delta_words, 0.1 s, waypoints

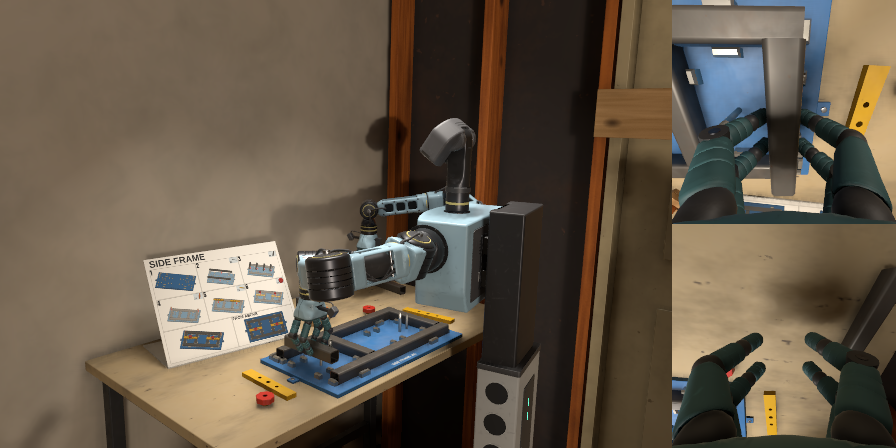R 120 573 2081, 0 100 -1, 60 1 80, 43, tips 18 -29 131, 19 29 131, -19 29 131, -19 -29 131. L -60 606 1454, 1 100 0, -69 0 -72, 25, tips 18 20 131, 19 -21 131, -19 -21 131, -19 20 130. Base. Camera 1531, 0 19 98, 100 -1 0

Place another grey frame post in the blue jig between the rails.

R right 42 down 8 away 97 tipaway 1 cw 6 close 1t500500500i500500500r500500500 L up 1 close 15t500476490i500537479m500538478r500466481 B500500501
